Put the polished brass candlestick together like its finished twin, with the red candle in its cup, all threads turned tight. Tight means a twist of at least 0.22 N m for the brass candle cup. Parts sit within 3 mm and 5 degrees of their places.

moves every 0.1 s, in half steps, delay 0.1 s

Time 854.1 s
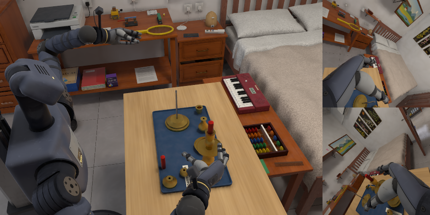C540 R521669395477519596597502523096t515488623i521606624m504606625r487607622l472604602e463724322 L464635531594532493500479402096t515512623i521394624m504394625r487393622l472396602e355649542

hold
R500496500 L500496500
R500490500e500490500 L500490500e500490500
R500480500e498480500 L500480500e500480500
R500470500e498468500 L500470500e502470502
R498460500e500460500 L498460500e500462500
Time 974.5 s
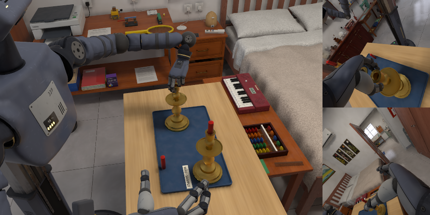C540 R498612328527518595596502473096t515488623i521606624m504606625r487607622l472604602e411667293 L504690513500600500543500590038t515480625i524427626m507427625r490459564l478460558e442639529

L498498500500428500500r500501501e442474530
L500498498500428498500r500501501e435498521
L500500498500428498500e431530508
L500502502500426500500l501501501
L498500502500414500500
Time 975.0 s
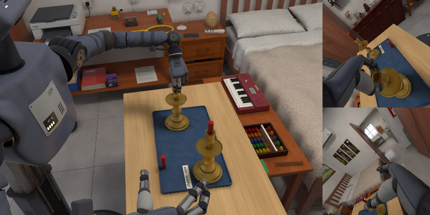C540 R497612328527519595596502473096t515488623i521606624m504606625r487607622l472604602e411667293 L504690512500600500478500598038t515480625i524427626m507427625r490460566l478460559e426637535

L498498502500402500500
L498498502500398500500
L500498500500398498500e433520490
L500500498500400498500
L500500498500404500500
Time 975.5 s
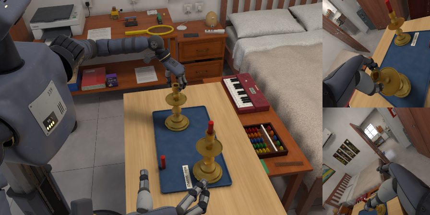C540 R497612328527519595596502473096t515488623i521606624m504606625r487607622l472604602e411667293 L504690513500600501410500544038t515480625i524427626m507427625r490460566l479461560e406646533

L500502500500404500500
L502502500500400500500
L502500500500396500500
L502498500500394500500
L502500500502404500500
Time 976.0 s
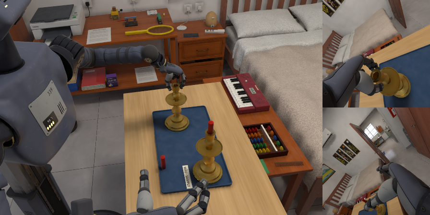C540 R497612328527519595596502473096t515488623i521606624m504606625r487607622l472604602e411667293 L504690513500600500410500456038t515480625i524427626m507427625r490460566l479461560e404654528

L502500500502422500500
L500500502502448500500t500494500i499506500m500505500
L498502502500472502500
L498502502500500502500t500494500i500506500m500505500
L500502500500532502500t500500499i500501500m500505500
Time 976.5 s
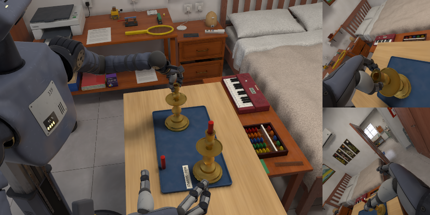C540 R497612328527519595596502473096t515488623i521606624m504606625r487607622l472604602e411667293 L504690513501600500444500417031t515477625i524431626m506430625r490460566l479461560e417661523

L498502500500562502500t501494498i500504499m500502499
L498502500500588500500t501485496i499508498m500506498r500499498l500499498
L498500500500602500500t501476494i498512497m499509496r500500497l501500497
L498500500500606500500t501476493m499510496
L500500500498604500500i498513496r500500497l501500498
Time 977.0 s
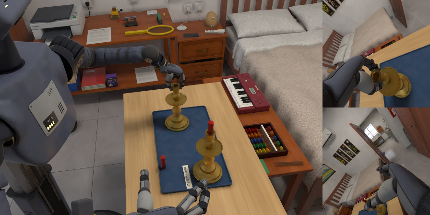C540 R497612328527519595596502473096t515488623i521606624m504606625r487607622l472604602e411667293 L504690513499600501404499473028t516474624i524431626m506431625r490460564l479461557e405654528

L500500500498598500500m500511496r500500497l500500498e494438531
L500500500498594500500l500500498
L500500500500592500500r500500497l500500498
L500498500500592500500
L500500500498598500500t500478494r500499497l500499498
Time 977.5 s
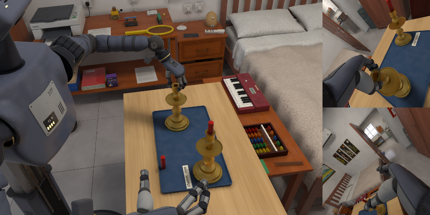C540 R497612328527519595596502473096t515488623i521606624m504606625r487607622l472604602e411667293 L504690513499600501418499557027t515474624i524432625m505432625r490460560l479461554e406640535

L500500498498602500500
L500498498498586500500
L500498500500564500500t501477493m501510497r499499498l500499498
L500498498500552498500
L498498498500548498500
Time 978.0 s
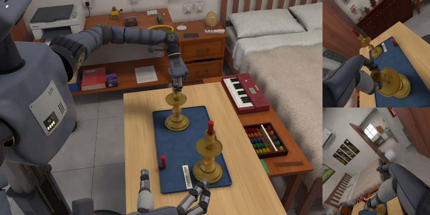C540 R497612328527519595596502473096t515488623i521606624m504606625r487607622l472604602e411667293 L504690513500600501480499598028t514475624i524432625m506432625r490459557l479459552e424631537

L498500500498550500500r500498499l500499499
L498500500500554500500
L500498500500556500500
L500498498500558502500
L500498498500558502500
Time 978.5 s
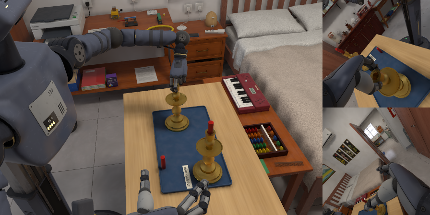C540 R497612328527519595596502473096t515488623i521606624m504606625r487607622l472604602e411667293 L504690513500600500528500596028t513474624i524432625m506431625r490457556l478458550e436634533

L500498498500554500500t503477493i498512497e541514477
L498498498500536500500
Le510510492
Le502522490
L498498500500502500500t501487497i499507498m500506498
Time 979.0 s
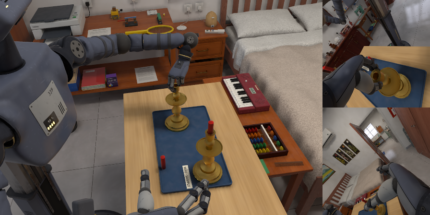C540 R498612328527519595596502473096t515488623i521606624m504606625r487607622l472604602e411667293 L504690513500600500557500582028t514475624i524432625m507432625r490457556l478458550e444639528

L498498500500504500500t500499500i500501500m500501500
L498498500502494500500t500501500i500499500m500499500
L498500500502470500500t500502500i500497500m500497500
L500500500500448500500t500503500i500496500m500496500
L500500500498434500500t500503500i500496500m500496500
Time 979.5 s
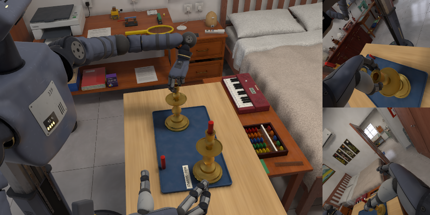C540 R498612328527518595596502473096t515488623i521606624m504606625r487607622l472604602e411667293 L504690513500600501546499589033t514478625i524430626m507429625r490457556l478458550e443640528

L498500502500426500500t500503500m500498500
L498498500500424500500t501502500r500502502l500501502e432480528
L500498498500424498500t501500500r500501504l500501503
L500500498500424498500r500503505l501502506e427520509
L498502500500416500500r500501506l501501503
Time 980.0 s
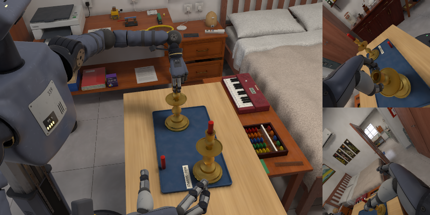C540 R497612328527519595596502473096t515488623i521606624m504606625r487607622l472604602e411667293 L504690513500600500487500599039t514481625i524427626m507427626r490459558l478459552e427636535

L500500502500404500500
L499498504500398500500r500500504l500500502e418528493
L498498502500400498500r500500502
L498500500500404500500r500500502
L500500498500408500500l500500502
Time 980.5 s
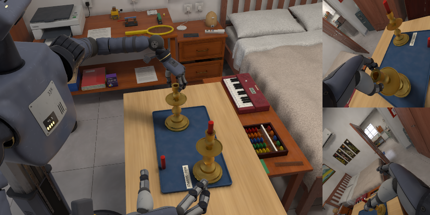C540 R497612328527519595596502473096t515488623i521606624m504606625r487607622l472604602e411667293 L504690513500600501412500547038t515480625i524427626m507427626r490460565l478460557e407644534

L502500498500406500500r500500501
L502502500500402500500
L502500500500400500500
L502500500500396500500l501501501
L502500500502400500500
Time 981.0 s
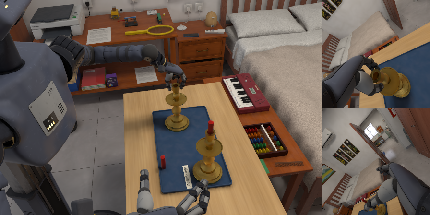C540 R497612328527519595596502473096t515488623i521606624m504606625r487607622l472604602e411667293 L504690513500600499408500462038t515480625i524427626m507427626r490460566l478460559e404652530

L502500502502416500500
L500500502502438500500t500494500i499506500m500505500
L500500500500464500500
L498500500500484502500t500494500i500506500m500506500
Lt501498500i500502500m500501500
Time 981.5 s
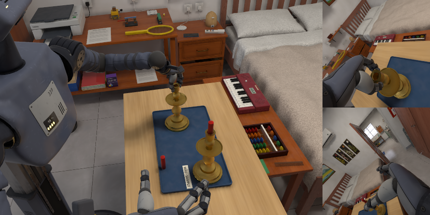C540 R497612328527519595596502473096t515488623i521606624m504606625r487607622l472604602e411667293 L504690513501600500444500417031t514477625i524431626m507430626r490460566l479461560e417660525

Lt502490497i499506498m500505498r500500499l500500499
L500502500500500500500t502481494i498510497m499509496r500500497l500500497
Lt502476492i498513496m499511495
Lm499510496r500500497
L500500502500506500500t503472491i498515496m500512496r500500497l501499497
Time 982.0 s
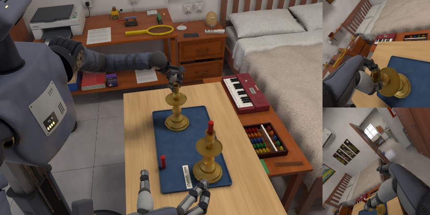C540 R497612328527519595596502473096t515488623i521606624m504606625r487607622l472604602e411667293 L504690512500600500445500417028t514475624i524432625m506432625r490460563l479461557e418660524

L500498502500524500500t504470489i498516495m500514495
L500500502500548500500r500500497e460472521
L500500502500574500500r500500497l500500498
L498500502500592500500l500500498
L500500500500598500500
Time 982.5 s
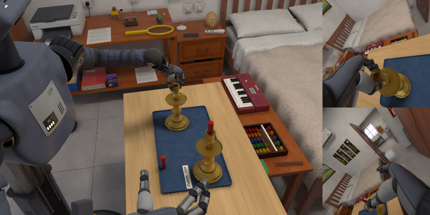C540 R497612328527518595596502473096t515488623i521606624m504606625r487607622l472604602e411667293 L504690513500600500416500446027t516474624i524432625m506432625r490460559l479460554e410655528

L500500500500598500500t502470489r500499498l500499498
L500500500500596500500
L500500500498592500500
L500500500498590500500r499499499l500499499
L500500500500592500500
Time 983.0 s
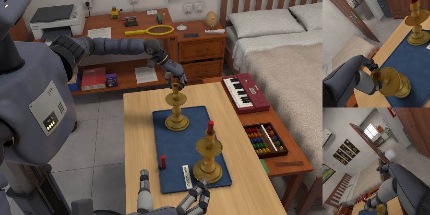C540 R497612328527518595596502473096t515488623i521606624m504606625r487607622l472604602e411667293 L504690513499600500405499530027t515474624i524432625m506432625r491459557l479459551e403643534

L500500500500596500500
L500500500500598500500t501470489r500498500
L498500498498590500500
L498500498498580500500
L500500498500572500500
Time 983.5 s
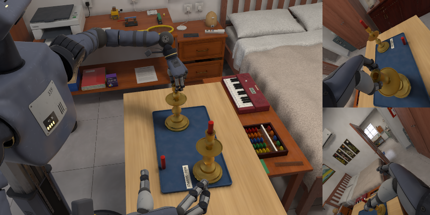C540 R497612328527519595596502473096t515488623i521606624m504606625r487607622l472604602e411667293 L504690513500600500459500591027t514474624i524432625m506432625r490457556l478458551e418635537

L500498498500562500500
L498498500500554500500e547502488
L498498500500552500500
L500498498500552500500
L500498498500554500500
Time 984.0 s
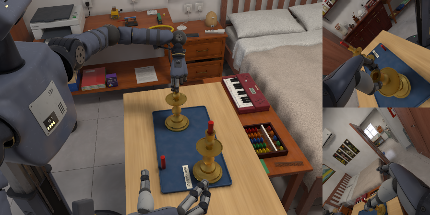C540 R498612328527519595596502473096t515488623i521606624m504606625r487607622l472604602e411667293 L504690513500600500512500599027t514474624i524432625m506432625r490457556l478458551e433631535

L498498498500556500500
L498498498502550500500
L500498498502542500500e532508483
L498498498500530500500
L498498498500522500500e515496495
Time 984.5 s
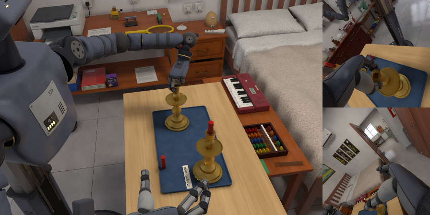C540 R498612328527519595596502473096t515488623i521606624m504606625r487607622l472604602e411667293 L504690513500600500554500584027t514474624i524432625m506432625r490457556l478458551e443638529

Lt504470489i497516495r500500499
hold
L498498498500500500500
hold
Lt504469489i498517495
Lt504468488m500515494
Le499516494
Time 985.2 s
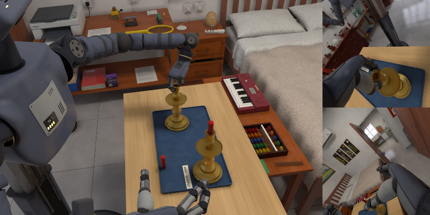C540 R497612328527519595596502473096t515488623i521606624m504606625r487607622l472604602e411667293 L504690513500600500560500580027t514474624i524432625m506432625r490457556l478458550e445638528

Li497518494e498524491
L498498500t502483496i498509498m500508498
Lt499500500i500499500m499500500
Lt500501500i500498500m500498500
Lt500502500i500497500m500497500
L500500500500488500500t500502500i500496500m500496500
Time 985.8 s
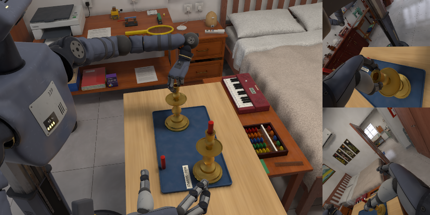C540 R497612328527519595596502473096t515488623i521606624m504606625r487607622l472604602e411667293 L504690513500600500560500580030t514476625i524432625m506432625r490457556l478458550e445641527

L500500500500464500500t501504500i500496500m500495500r500501502l500501501
L500500500500444500500m500498500r500503503l500502505
L498500502500434498500t501502500i500499500r500502506l500501504
L498498502500428498500t501500500r500501504l501502504
L500498500500428500500r500500503l501501504e436482525
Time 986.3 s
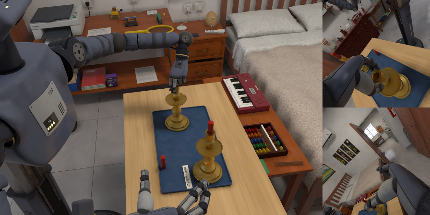C540 R497612328527519595596502473096t515488623i521606624m504606625r487607622l472604602e411667293 L504691513500600500528500596039t515481624i524427625m506427625r490460559l478460554e437638532

L500500498500428500500t500499500r500500502l501501504e435512512
L500502500500426500500r500500502
L500500502500418500500r500500502
L498500502500406498500r500500502l500500501
L498500502500398498500r500500502
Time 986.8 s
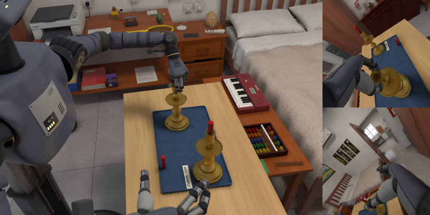C540 R497612328527519595596502473096t515488623i521606624m504606625r487607622l472604602e411667293 L504690513499600500459499591038t515480624i524427625m506427625r490460563l479461559e420639535

L498498502500398500500r500500502
L500498500500400500500
L500500498500402500500e462530483
L502500498500402500500
L502500498500400500500
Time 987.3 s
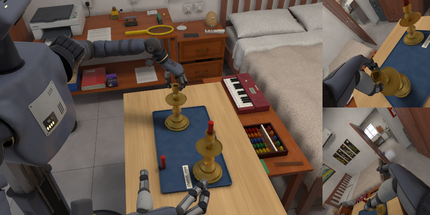C540 R497612328527519595596502473096t515488623i521606624m504606625r487607622l472604602e411667293 L504690513500600500403499523038t515480624i524427625m506427625r490460566l479461559e402648532

L502500500500398498500
L502500500500396500500
L502500500502400500500
L502500502502418500500
L500500500502442502500t500495500i500505500m500505500
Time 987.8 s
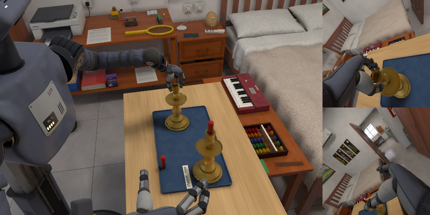C540 R497612328527519595596501473096t515488623i521606624m504606625r487607622l472604602e411667293 L504690513501600500423500436038t515480624i524427625m506427625r490460566l479461559e410659526

L498502500500466502500
L498502502500492502500t500495500i500505500m500505500
L498502502500522502500t501500500i500505500m501500500
L498502502500550500500t501490498i499505499m500505498r500500499
L498502502500576500500t501477493i498511497m500510496r500500497l500499498
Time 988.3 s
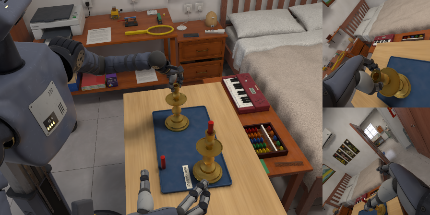C540 R497612328527519595596502473096t515488623i521606624m504606625r487607622l472604602e411667293 L504690513500600500438500421031t515477625i524431626m506431626r490460566l479461559e416662523

L498500500500594500500t502466487i498516494m499516493l501500497
L500500500500600500500m499515494r500500497l501499497
L500498500500600500500t501468488i498517495m499516494r500500497l501499498
L500498500500598500500l501500498
L500498500498596500500i497518495r500500497l500500498
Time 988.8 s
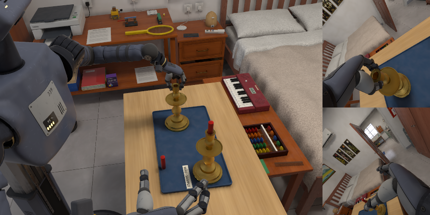C540 R497612328527519595596502473096t515488623i521606624m504606625r487607622l472604602e411667293 L504691513499600500402499481027t517474624i524432625m505432624r490460562l479460556e403651530

L500498500498596500500
L500498500498596498500m501516494r500500497l500500498
L500498500500598500500
L500498500500600500500r499499498l500499498
L498498498500594500500
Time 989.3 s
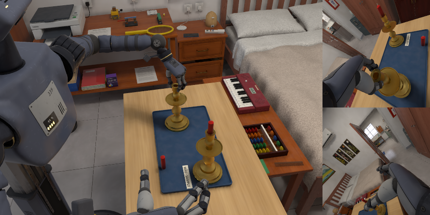C540 R497612328527519595596502473096t515488623i521606624m504606625r487607622l472604602e411667293 L504691513500600501429499571027t517474624i524432625m506432625r491460558l479460553e411640536

L499498496498588500500t497468487m500515494
L496498497500578500500t494468487r500499499l500499499
L496498501500568500500t492467487m500512495e561492489
L496498499500562500500
L496498499500562500500t490468488m501513495r500499499
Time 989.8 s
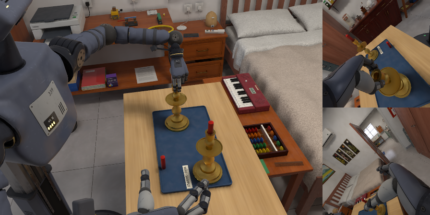C540 R498612328527519595596502472096t515488623i521606624m504606625r487607622l472604602e411667293 L505691513500600500496500600026t523474624i523431626m505434625r490458557l478459551e430632536

L496498499500564500500t488468487
L498498500500560500500
L500498500500552500500t486470488m501515494r500499500
L500498498502542500500t485470488e532506483
L500498500502532500500t483470487
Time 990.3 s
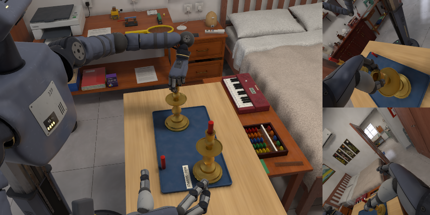C540 R498612328527519595596502473096t515488623i521606624m504606625r487607622l472604602e411667293 L504690513500600499546500589025t524472624i524433625m505433625r490458556l478458551e441639530

L504498499500522498500t483470487i499514495e516496493
Li499510496m500517493
hold
L507498493500502500500
R501502496 Li499507498
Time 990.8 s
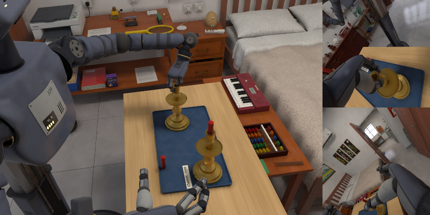C540 R497612329527519595596501473096t515488623i521606624m504606625r487607622l472604602e411667293 L503690514500600500559500581022t520472624i524438624m505432625r490457556l478458551e444638528

hold
R499500496 L498498489t490470487i499503499
L497496495500500500500
L499498496
hold
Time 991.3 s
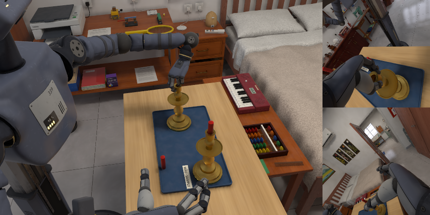C540 R497612329527519595596502473096t515488623i521606624m504606625r487607622l472604602e411667293 L504690514499600500559500581022t514473624i523441623m505432625r490457556l478458551e445638528

Lt495473489i499505498m500517493
hold
hold
L503498486t498477492i500501500m500515494
L501498484500502498500t498490497i500499500m500506498e497492504
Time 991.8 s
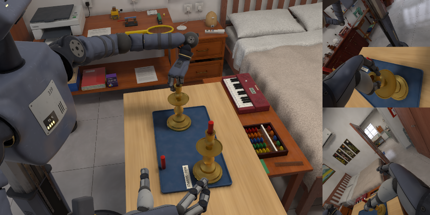C540 R497612329527519595596501473096t515488623i521606624m504606625r487607622l472604602e411667293 L504690515499600500559500580017t510471623i522447621m507432625r490457556l478458551e445638528

Lt500501500m499500500e499486506
Lt499502499i500497500m499498500
Lt499501499i500496501m499496500
Lt497500499i500495501m500494500
Lt498506500i501485503m500490500r500502503l500501501
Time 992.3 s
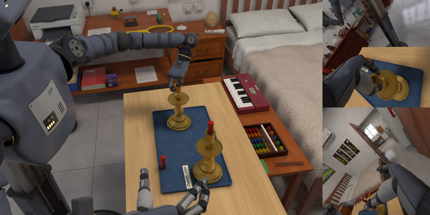C540 R497612329527519595596501473096t515488623i521606624m504606625r487607622l472604602e411667293 L504690514499600501560500580026t514479624i522444621m506431625r490457556l478458551e445636529

Lt498506500i501483503m500494500r500503504l501502505
Lt500504500i501486503m500497500r500502506l500501504
Lt501498500i501496501m500504500l500501503
Lt502495501i501500501l500500502
Lr500500502
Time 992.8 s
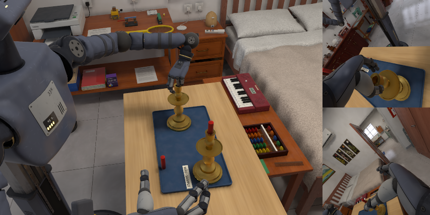C540 R497612328527519595596502472096t515488623i521606624m504606625r487607622l472604602e411667293 L504690513500600500560500580045t513485624i523427625m506423625r490460561l478460555e445637529

Lt502495500r500500502l500500502
L498500500500494500500t502495500i500499500r500500502
L498500498500478500500r500500502l500500502
L498500498500460500500t502495500r500500502
L498500500500440500500t502494499l501500501
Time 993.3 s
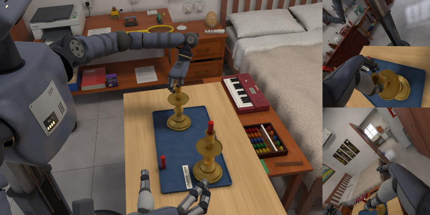C540 R498612328527519595596502473096t515488623i521606624m504606625r487607622l472604602e411667293 L504690513500600501555500584041t514482625i524427625m506427625r490460565l478460558e444636529

L498500500498426498500
L498498500498420498500t501496499l501501501e450404540
L500496500500424500500t500498500
Re502500500 L502496498500438500500t499501500e492366513
L502500498500454498500t499497500i500505500m500505500
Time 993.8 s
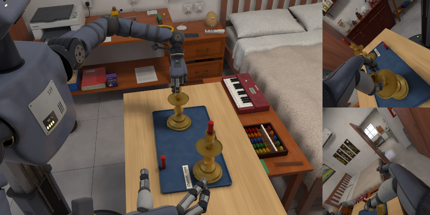C540 R497612328527519595596501473096t515488623i521606624m504606625r487607622l472604602e411667293 L504690513499600500494500600035t516477624i524426625m506427625r490460566l479461560e433617538

L502500502500472498500
Li500505500m500505500
L502500500498516500500t500497500i500505500m500499500
L500500500498542500500i500505500
L499502504500564500500t499502500i500505500e505638493
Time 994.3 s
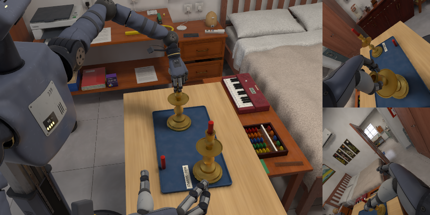C540 R497612328527518595596502473096t515488623i521606624m504606625r487607622l472604602e411667293 L504690512500600500477500597029t516475624i524432625m506429626r490460566l479461560e433605538

L501502504502576500500t499502500i500505500
L503500496502574500500i500505500
L501498496502566500500i500505500m500501500
L500498498500554500500i500505500
L500498498500542502500i500505500
